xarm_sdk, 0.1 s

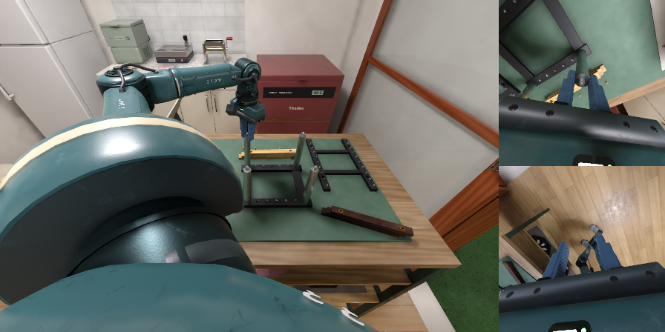R 388 -391 322, 0 1 -100, -73 -68 0, 46. L 379 555 178, 0 0 -100, -22 97 0, 22. Base. Head 57 43. Camera 74 70 567, 40 62 -68, 84 -54 0
right.set_servo_cartesian([387.9, -391.2, 321.6, -179.9, 0.5, -46.8])
right.set_gripper_position(352)
left.set_servo_cartesian([378.8, 555.2, 178.4, 179.9, 0.0, -167.0])
left.set_gripper_position(169)
base.move(0.0, 0.0, 0.0)
head.move(57.2, 42.9)

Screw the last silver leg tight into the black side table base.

right.set_servo_cartesian([387.8, -391.3, 321.5, -179.9, 0.5, -46.8])
left.set_servo_cartesian([378.3, 554.5, 178.5, 179.9, 0.0, -168.2])
left.set_gripper_position(0)
base.move(-0.1, 0.0, 0.0)
head.move(57.1, 42.9)
